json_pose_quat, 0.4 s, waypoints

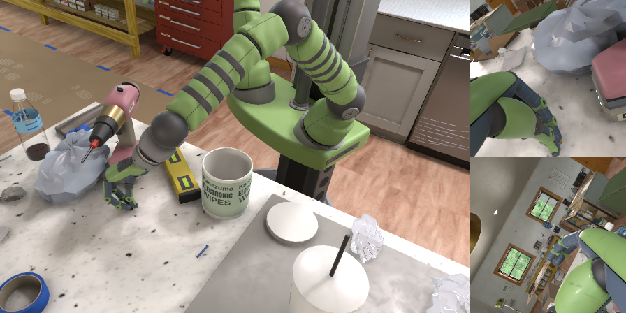R 473 -62 409, 41 91 9, 91 -41 0, 118, tips 15 -28 141, 23 110 144, 6 110 144. L 768 145 25, 0 0 -100, -87 50 0, 0, tips 13 -31 147, 22 -43 144, 5 -45 144. Camera 999 760 717, -52 -56 -65, -77 64 6
{"right": {"position": [0.473, -0.062, 0.409], "rotation": [0.402, -0.566, -0.367, -0.618], "gripper": 0.118, "thumb": [0.015, -0.028, 0.141], "index": [0.023, 0.110, 0.144], "middle": [0.006, 0.110, 0.144]}, "left": {"position": [0.768, 0.145, 0.025], "rotation": [0.000, -0.499, 0.866, 0.000], "gripper": 0.000, "thumb": [0.013, -0.031, 0.147], "index": [0.022, -0.043, 0.144], "middle": [0.005, -0.045, 0.144]}}

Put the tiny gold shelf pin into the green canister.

{"right": {"rotation": [0.402, -0.566, -0.368, -0.619]}, "left": {"position": [0.758, 0.155, 0.033], "rotation": [-0.002, -0.499, 0.867, 0.002], "thumb": [0.014, -0.040, 0.146], "index": [0.021, -0.037, 0.141], "middle": [0.005, -0.041, 0.142]}}
